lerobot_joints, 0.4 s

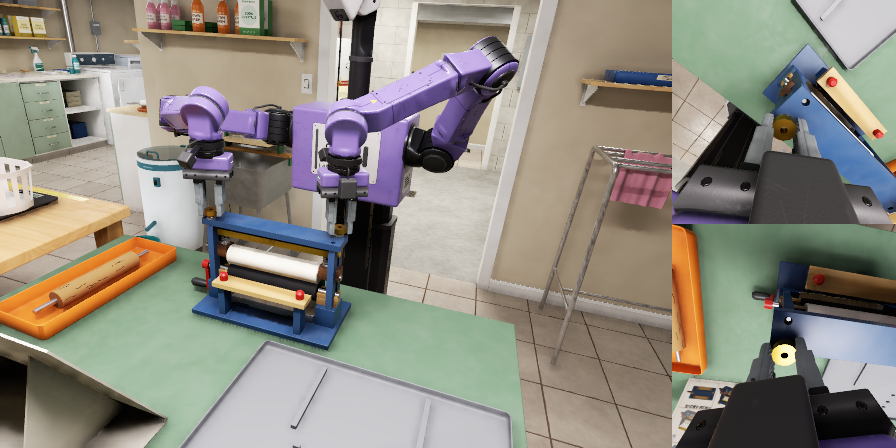R joints 101 42 93 97 -38 -124 -104, 511 -162 240, 0 0 -100, -38 92 0, 28. L joints 148 22 40 106 -18 -78 106, 459 118 239, 0 0 -100, 59 -81 0, 27. Torso joints 725. Base. Camera 1193 381 586, -86 -32 -40, -37 93 6
{"right_j1.pos": 100.9, "right_j2.pos": 41.9, "right_j3.pos": 93.4, "right_j4.pos": 96.5, "right_j5.pos": -37.7, "right_j6.pos": -123.6, "right_j7.pos": -103.8, "right_grip.pos": 30, "left_j1.pos": 148.0, "left_j2.pos": 22.5, "left_j3.pos": 40.1, "left_j4.pos": 106.2, "left_j5.pos": -18.0, "left_j6.pos": -78.1, "left_j7.pos": 106.1, "left_grip.pos": 29, "t1.pos": 725.4, "forward.pos": 0.0, "left.pos": 0.0, "turn_left.pos": 0.0}

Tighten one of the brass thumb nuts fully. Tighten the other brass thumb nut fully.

{"right_j1.pos": 110.2, "right_j2.pos": 41.3, "right_j3.pos": 81.6, "right_j4.pos": 96.2, "right_j5.pos": -36.8, "right_j6.pos": -114.5, "right_j7.pos": -55.9, "right_grip.pos": 20, "left_j1.pos": 137.7, "left_j2.pos": 30.9, "left_j3.pos": 52.4, "left_j4.pos": 105.8, "left_j5.pos": -27.0, "left_j6.pos": -87.9, "left_j7.pos": 63.0, "left_grip.pos": 20, "t1.pos": 725.9, "forward.pos": 0.0, "left.pos": 0.0, "turn_left.pos": 0.0}
